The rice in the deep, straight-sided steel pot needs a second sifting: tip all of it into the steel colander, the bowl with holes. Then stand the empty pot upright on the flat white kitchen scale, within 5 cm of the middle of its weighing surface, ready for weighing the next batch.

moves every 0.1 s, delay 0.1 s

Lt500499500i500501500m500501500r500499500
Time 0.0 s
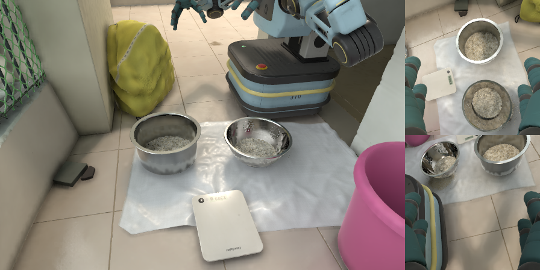C538 R487579548516565425403524501112t519434631i519566631m481566631r481434631e517585639 L527545452438578490511521597112t519566631i519434631m481434631r481566631e600558423

L497502501502501501500t500488500i500512500m500512500r500488500
L493506503506502502500t500488500i500512500m500512500r500488500
L485513505512504503500t500489500i500511500m500511500r500489500
L479519508517506504500t500489500i500511500m500511500r500489500
L474525509520507505500t500489500i500511500m500511500r500489500
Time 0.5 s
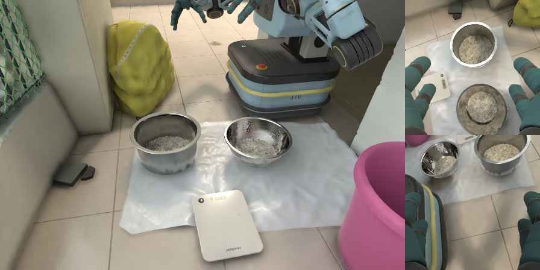C538 R487579548516565425403524501112t519434631i519566631m481566631r481434631e517585639 L524547453436577498513513598090t519553631i519446631m481446631r481554631e601560424

L472528510522508507500t500489500i500511500m500511500r500489500
L470531511522509507500t500489500i500511500m500511500r500489500
L468533511522509508500t500489500i500511500m500511500r500489500
L466537513521509508500t500490500i500511500m500511500r500489500
L464542514521509508500t500495500i500505500m500505500r500495500
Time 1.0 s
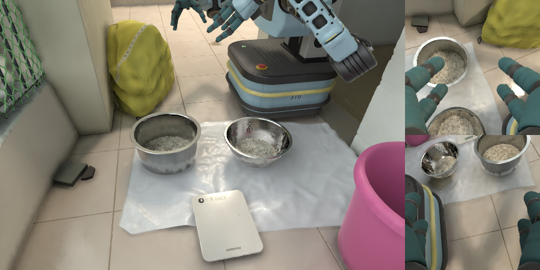C538 R487579548516565426403524501112t519434631i519566631m481566631r481434631e517585639 L511560458432567529525484595056t519535631i519462632m481462632r481538632e604572428

L463548515519510508500t500497500i500505500m500505500r500495500e505516510
L463552514516510507500t500496499i500505499m500505499r500495499
L465555514511509506500t500491498i500513497m500513497r500487497
L467557514506508505500t500497499i500505499m500505499r500495499
L470560514500506503500t500503500i500499500m500499500r500501500
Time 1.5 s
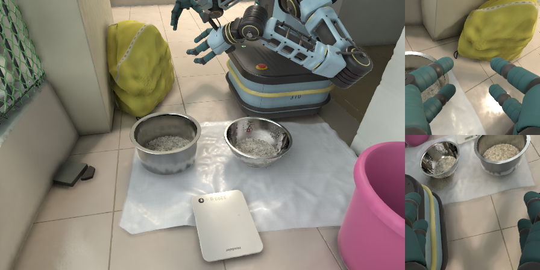C538 R487579548516565426403524501112t519434631i519566631m481566631r481434631e517585639 L496580464433551553541465584036t519526630i519474630m481474630r481526630e605578432

L474561513493505502500t500505501
L479560512486504499500
R501499501 L485556510481503497500
L490550508477502495500
L494544506476501495500
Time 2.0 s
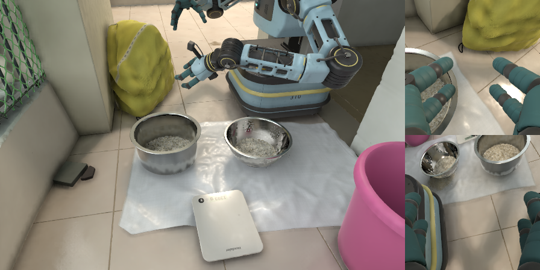C538 R487579548516565426403524501112t519434631i519566631m481566631r481434631e517585639 L486605469437559551547477585043t519530631i519471631m481471631r481529631e597577429

L497537505475500494500
L499533504476500494500
L501528503477499494500
L501524502480499494500
L502518502483498495500
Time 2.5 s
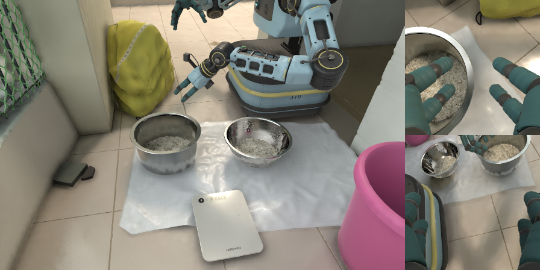C538 R487579548516565426403524501112t519434631i519566631m481566631r481434631e517585639 L485621471443577527546503589043t519530631i519471631m481471631r481529631e588578428

L502513502486499496500
L501508501491499497500
L501504500495500498500
L500501500
hold
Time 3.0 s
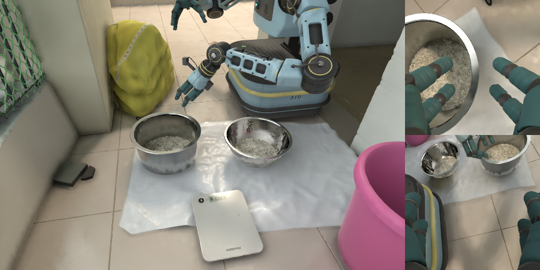C538 R487579548516565425403524501112t519434631i519566631m481566631r481434631e517585639 L485626471447583514546515588043t519530631i519471631m481471631r481529631e584583431

hold
L500511499
L499523498
L499537496
L499543495
L499544495
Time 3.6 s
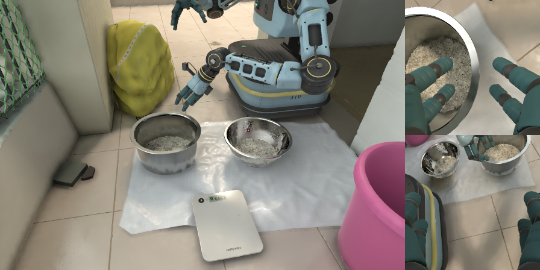C538 R487579548516565425403524501112t519434631i519566631m481566631r481434631e517585639 L485632470447584514546514588043t519530631i519471631m481471631r481529631e584585432

L498541496
L498535496
L498530497t500495500i500504500m500504500r500496500
L499524497
L499519498t500495500i500504500m500504500r500496500
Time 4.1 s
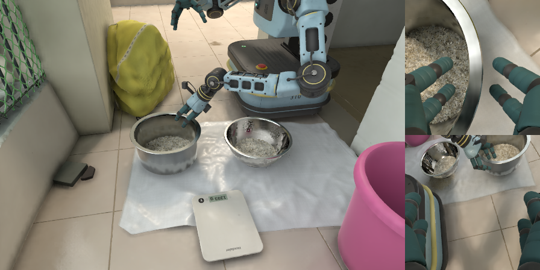C538 R487579548516565425403524501112t519434631i519566631m481566631r481434631e517585639 L484649468447584514546514588042t519529631i519471631m481471631r481529631e585590436

L500511499i500504500m500504500r500496500
Lt500491498i500513497m500513497r500487497
Lt500497500i500503500m500503500r500497500
Lt500492498i500510498m500510498r500490498
Lt500497501i500502502m500502502r500498502
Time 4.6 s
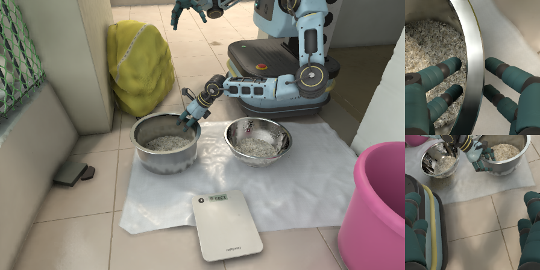C538 R487579548516565425403524501112t519434631i519566631m481566631r481434631e517585639 L484655468447584514546515588023t519520630i519481629m481481629r481519629e584592438

Lt500497501
Lt500498501i500502501m500502501r500498501
Lt500496500i500504500m500504500r500496500
Lt500495500i500505500m500505500r500495500
Lt500495500i500504500m500504500r500496500
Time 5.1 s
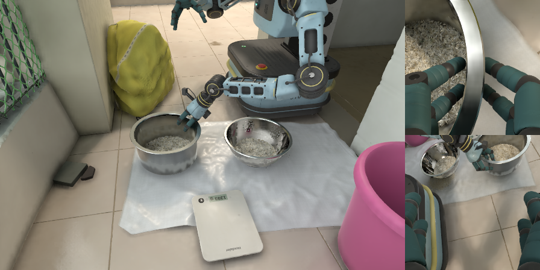C538 R487579548516565425403524501112t519434631i519566631m481566631r481434631e517585639 L484654468447584514546515588012t519514631i519486631m481486631r481514631e584592438

Lt500495500i500504500m500504500r500496500
Lt500495500i500505500m500505500r500495500
Lt500495500
Lt500495500i500502500m500499500r500496500
Lt500499500m500502500r500497500
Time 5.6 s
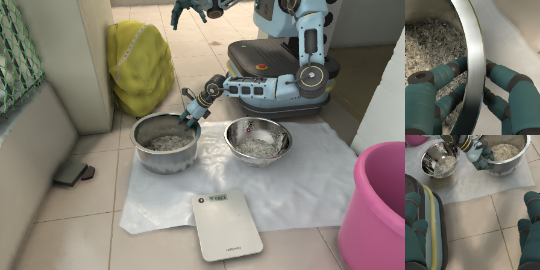C538 R487579548516565425403524501112t519434631i519566631m481566631r481434631e517585639 L484654468447584514546515588001t519507632i519490631m481490631r481508631e584592438

L500500500t500490495i500516492m500517492r500486493
Lt500482489i500529482m500530482r500474483
Lt500477485i500535475m500535475r500468476
hold
Lr500470478
hold
L500498500
L500495500497500501500
L500490501493500503500
L501485501488500505500
L501480502483500507500
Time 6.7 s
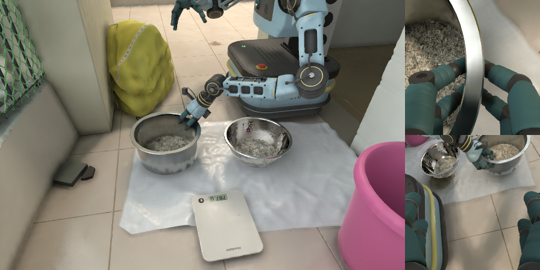C538 R487579548516565426403524501112t519434631i519566631m481566631r481434631e517585639 L484654468446584512546517587000t519505630i519492630m481492631r481505630e585592438

L500477501480500508500
L500475501479500509500t499480488m500531478r500467477e502504504
L500470501484500507500e500500501
L500470501m500528480r500463475e499497497
L500477500e499497497
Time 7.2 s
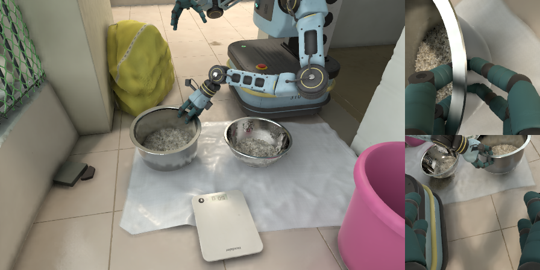C538 R487579548516565426403524501112t519434631i519566631m481566631r481434631e517585639 L484646468440580493544540580000t519504629i519491631m481496630r481511631e586593439

L500488500e500499499
Le500500501
hold
hold
L501497500
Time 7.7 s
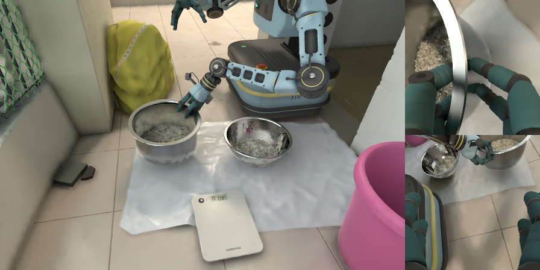C538 R487579548516565425403524501112t519434631i519566631m481566631r481434631e517585639 L484641468439579491543542580000t519504629i519491631m481496630r481511631e585592438

Lt499481489i500536474m500527481r500462474
hold
hold
hold
L505493498497504502500
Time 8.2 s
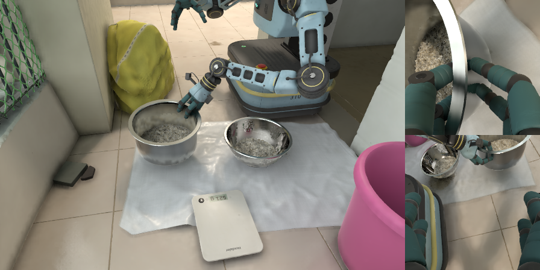C538 R487579548516565426403524501112t519434631i519566631m481566631r481434631e517585639 L484641468439579491543542580000t519504629i519491631m481496630r481511631e585592438

L511489497497508503500
L517484494496513503500
L522481491495517502500
L525479488493520502500t499482489i500537473r500462473
L527478486492522502500
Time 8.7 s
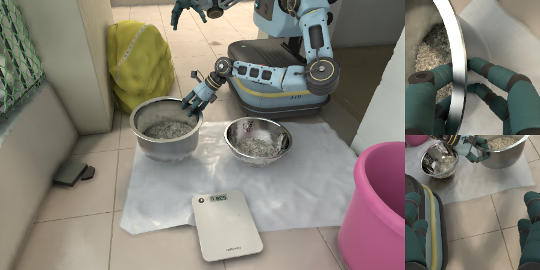C538 R487579548516565425403524501112t519434631i519566631m481566631r481434631e517585639 L489637467438578498552544573000t519504629i519491631m481496630r481511631e590584432

L527478485492523502500
L526478484491523502500
L525479483491523502500m500526482e485399488
L524480482490523502500
L524481480490523501500
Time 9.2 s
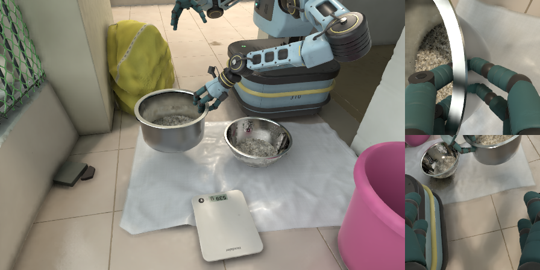C538 R487579548516565426403524501112t519434631i519566631m481566631r481434631e517585639 L500629461439578511572549549000t519504629i519491631m481496630r481511631e591549421

L523481477490523501500
L522482475489522502500
L520483474489522503500
L519483473489522504500
L517484472490522505500
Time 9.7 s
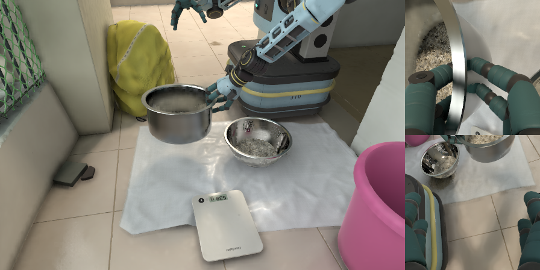C538 R487579548516565426403524501112t519434631i519566631m481566631r481434631e517585639 L510623453445581522583553516000t519504629i519491631m481496630r481511631e585518426

L516485471490522505500t499482490i500537472r500462472
L515485470491522506500
L514486468491522506500
L513486467491522507500
L512487467491522508500
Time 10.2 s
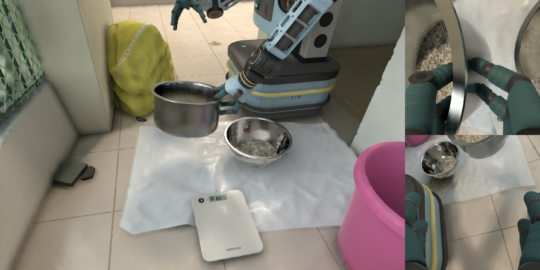C538 R487579548516565426403524501112t519434631i519566631m481566631r481434631e517585639 L517617442451582529581555482000t519504630i519491631m481496630r481511631e586508432

L510488468492522509500
L509489468493522511500m501525483r500461472
L507490469493521511500
L506490470494521512500
L505491472495521513500
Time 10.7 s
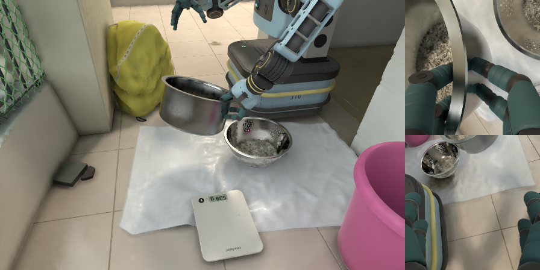C538 R487579548516565426403524501112t519434631i519566631m481566631r481434631e517585639 L522613429454581536565558451000t519504630i519491631m481495630r481511631e589508432

L504492474496521514500
L503493477497520514500
L503494479498520515500
L502495481499520515500t499483490i501537471r500461470
L502495484498518517500
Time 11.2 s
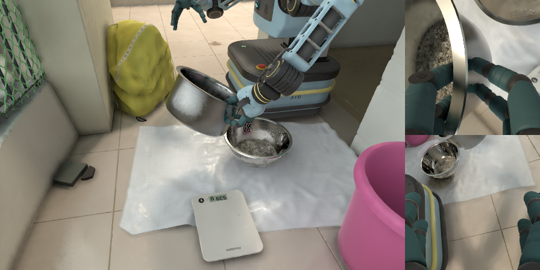C538 R487579548516565425403524501112t519434631i519566631m481566631r481434631e517585639 L524611418455577544538561431000t519505630i519491631m481495630r481510631e592516428

L502495487498515519500
L503495492496509521500
L504495496494505522500m501527483r501461470
L506496500493503523500
L508496502492502524500m501528481
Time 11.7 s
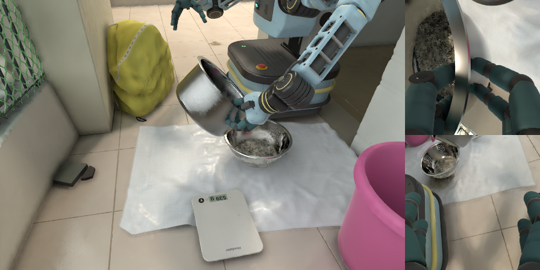C538 R487579548516565426403524501112t519434631i519566631m481566631r481434631e517585639 L524610413446569549507561421000t519506629i519493630m481494630r481508630e597522426

L509496504493503524500
L509495505494504523500i501534473m501530480r501465472
L509495506496505522500i501534473m501531478r501467473
L509496506497506521500t499480490i501533474m501533478r501469475
L509497506498506520500i501533474m501534477r501471477
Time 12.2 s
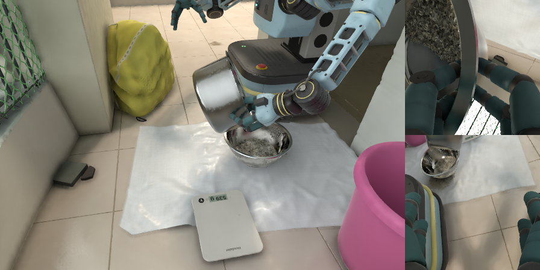C538 R487579548516565425403524501112t519434631i519566631m481566631r481434631e517585639 L528609415428553544483548414000t518507630i519494629m481490632r481502628e607525427

L509497506498506519500
L509496506499506518500t500480490i501533475m501535476r501473479
L509495507501506518500
L510494506501505517500
L510494506500504517500m501536475r501474481
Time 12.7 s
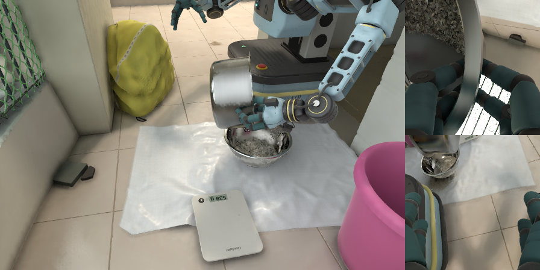C538 R487579548516565426403524501112t519434631i519566631m481566631r481434631e517585639 L531608417420538547466537413000t518507630i519495629m481489633r481501627e609529427

L509494505499503517500i501531476m501537474
L509494505500502518500r501476482
L509494504501501518500
L508495504502499518500m501539472r501477483
L507496504502497517500r501478484
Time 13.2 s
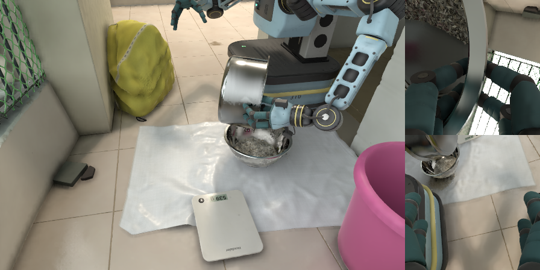C538 R487579548516565426403524501112t519434631i519566631m481566631r481434631e517585639 L534606419416520550455523414000t518508630i519495629m481488633r481499627e609533426

L507497503503496517500
L506498502505496517500t500478489i501530477r501479485
L506499501507496517500
L504501501508499516500i501529478m501540471r501480486
L503502501509503515500
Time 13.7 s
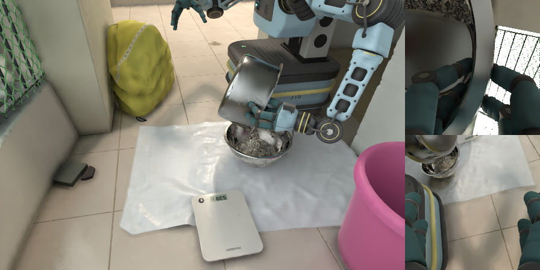C538 R487579548516565426403524501112t519434631i519566631m481566631r481434631e517585639 L537605420411498546455513412000t518509631i519497629m481487633r481499627e607539424

L502502500508505513500
L501501500508506510500t501476487i500527479m500541469
L500500500506504506500
hold
Li500526481
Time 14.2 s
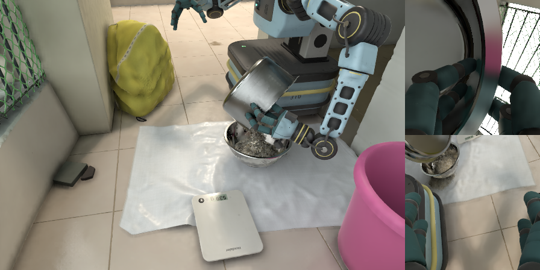C538 R487579548516565426403524501112t519434631i519566631m481566631r481434631e517585639 L538607419416479549448511415000t518510631i519498628m481487633r481500628e599549422

hold
hold
hold
hold
Li500525482r500479486
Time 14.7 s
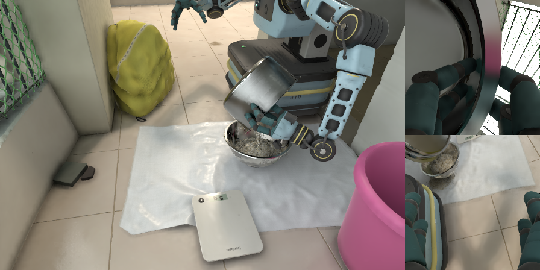C538 R487579548516565426403524501112t519434631i519566631m481566631r481434631e517585639 L538607419416478550447511416000t518510631i519498628m481488633r481501628e598550422

hold
hold
Lt500475486m500541468
hold
hold
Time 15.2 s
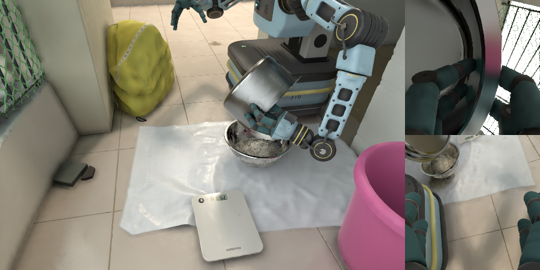C538 R487579548516565426403524501112t519434631i519566631m481566631r481434631e517585639 L538607419416478550447511416000t518510631i519498628m481488632r481501628e598550422

Li500525483r500480487
hold
hold
hold
hold
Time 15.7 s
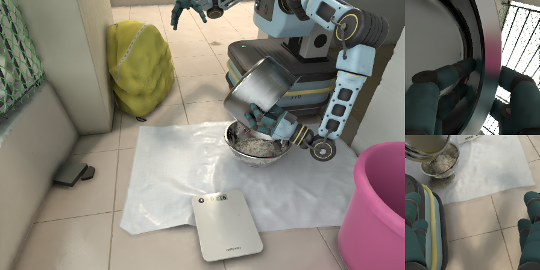C538 R487579548516565426403524501112t519434631i519566631m481566631r481434631e517585639 L538607419416478550447511416000t518510631i519497628m481488632r481501628e598550422

hold
Li500524484m500541467r500481488
hold
hold
hold
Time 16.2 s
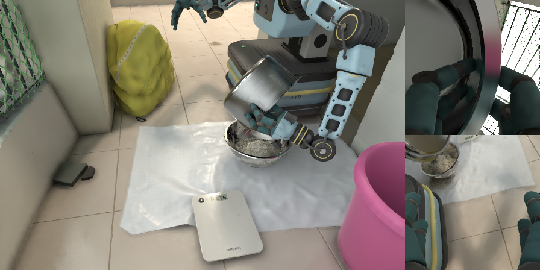C538 R487579548516565426403524501112t519434631i519566631m481566631r481434631e517585639 L538607419416478550447511416000t518510631i519497629m481488632r481501628e598550422

L498494500498501498500
L495489499493502496500
L490483496487503494500m500541466r500481489
L485480494483505492500
L482479492481507492500
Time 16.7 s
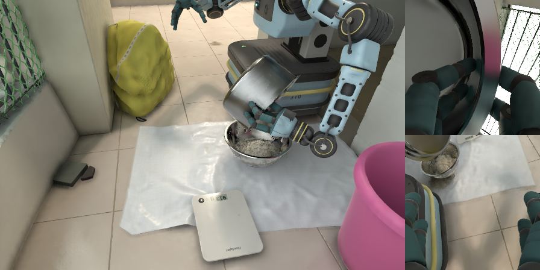C538 R487579548516565426403524501112t519434631i519566631m481566631r481434631e517585639 L537604419416485553446507416000t518510631i519497629m481488632r481501628e601546422

L480479491481509491500t501474485i500523485
L478480491481510492500
L477481490481510492500
L476483489481510492500m500541465r500481489
L476483489481510492500
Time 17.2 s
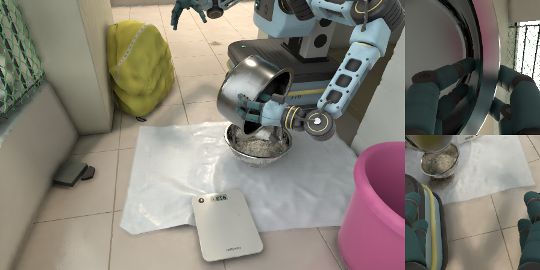C538 R487579548516565426403524501112t519434631i519566631m481566631r481434631e517585639 L528597416424512564435489425000t519509631i519497629m481488632r481501628e606539424

L475484488481509492500
L475485489481509492500
L474487488481508493500m500542465r500482490
L474488488480508494500
L475489488480509494500
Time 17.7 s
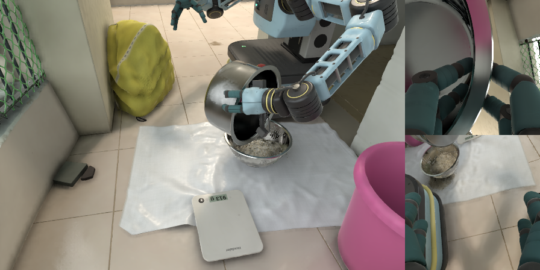C538 R487579548516565426403524501112t519434631i519566631m481566631r481434631e517585639 L518592411436540566423477440000t519509631i519496629m481489632r481501628e603539423

L476491488480509494500r500483491
L476493488480509494500
L477494488480510494500i500526483r500484491
L478496488480510494500
L480498488480511493500
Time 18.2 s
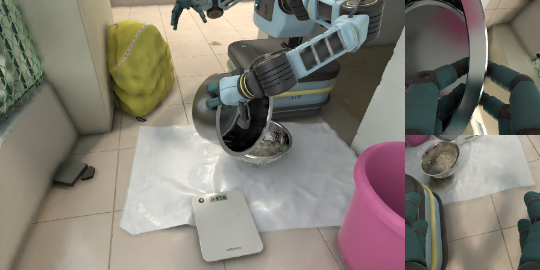C538 R487579548516565426403524501112t519434631i519566631m481566631r481434631e517585639 L507590405449564558414468461000t519508630i519495630m481489632r481501628e594544421

L482500488480511493500
L483502489480512493500
L484504489481512494500
L486506490481512494500i500528481r500485492
L488508490481513494500
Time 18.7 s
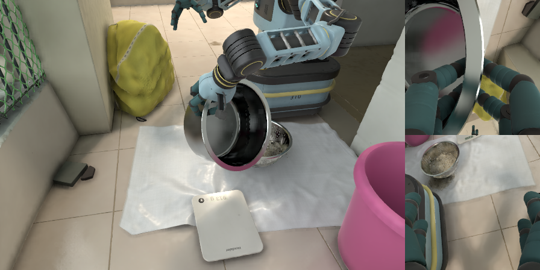C538 R487579548516565426403524501112t519434631i519566631m481566631r481434631e517585639 L499592399466585541406468488000t519507630i519494630m481489632r481501628e579551421

L489509490480513493500
L491511490480514493500
L493513491481514493500
L495516491481515492500
L497518491481515492500
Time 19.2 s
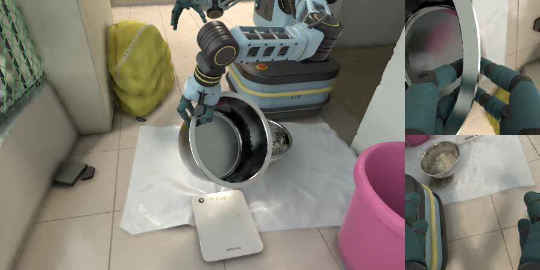C538 R487579548516565426403524501112t519434631i519566631m481566631r481434631e517585639 L495597394478595522404475512000t519507630i519494630m481490632r481502628e572553422

L498520492481515491500
L500521492481514491500
L501523492481514491500t499477486i500530479r500482491
L503525493482514491500
L505528493482514491500
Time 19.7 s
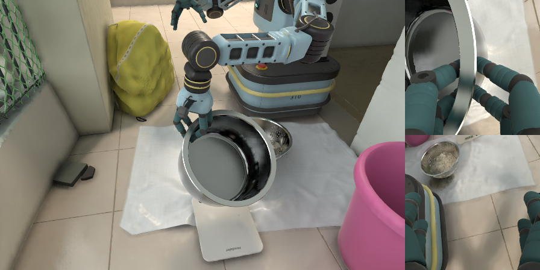C538 R487579548516565426403524501112t519434631i519566631m481566631r481434631e517585639 L494606390491600499407492536000t519506630i519493631m481491631r481503628e569555423

L506530494481514490500
L508532494481514490500
L509534495481515490500e502506501
L510535496482515491500e504507501
L511537497482515491500e502507501
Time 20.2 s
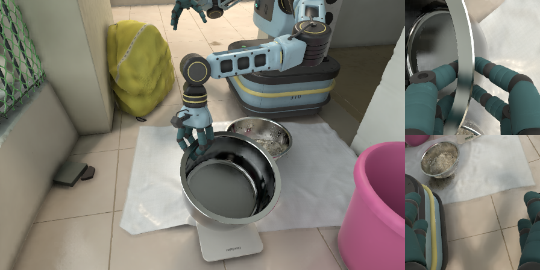C538 R487579548516565426403524501112t519434631i519566631m481566631r481434631e517585639 L497620386501596474417515553000t519506630i519493631m481492631r481504628e569558423

L512539499482514490500
L513540500482513490500t499478487i500532478m500539465r500480491
L511537501485511492500
L508533501489508494500
L505526501
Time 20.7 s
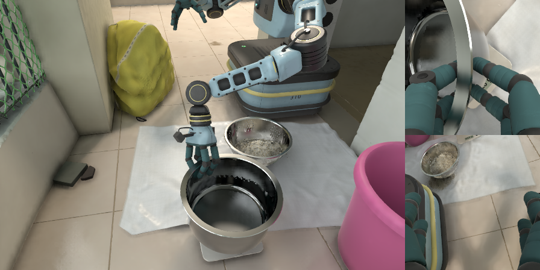C538 R487579548516565426403524501112t519434631i519566631m481566631r481434631e517585639 L502637384505587451432539562000t519506630i519492631m481492631r481504628e570562424

L502520501
L501511500498500499500
hold
hold
hold
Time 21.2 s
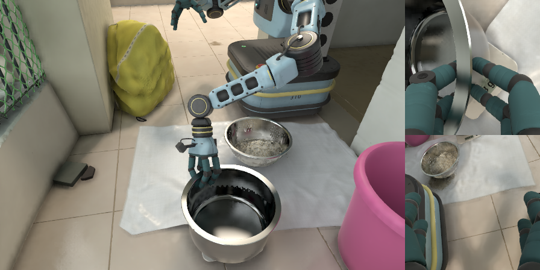C538 R487579548516565426403524501112t519434631i519566631m481566631r481434631e517585639 L503646385505585447435543563000t519506630i519492631m481492631r481504629e568565425

L501497500497500499500i501533477r501479490
hold
L501499500496500498500
L500501501496500498500
L500503501496500498500
